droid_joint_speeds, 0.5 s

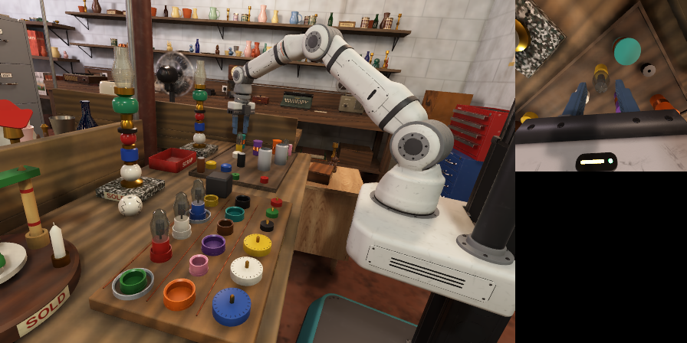R joints 22 51 63 0 67 3, 695 -257 103, -1 1 -100, -43 -90 0, 43. Torso joints 384. Camera 167 747 340, 37 -86 -35, -90 -42 9

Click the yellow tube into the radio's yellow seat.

[0.00, 0.10, 0.06, 0.00, -0.16, 0.00, 0.60, 0.000]
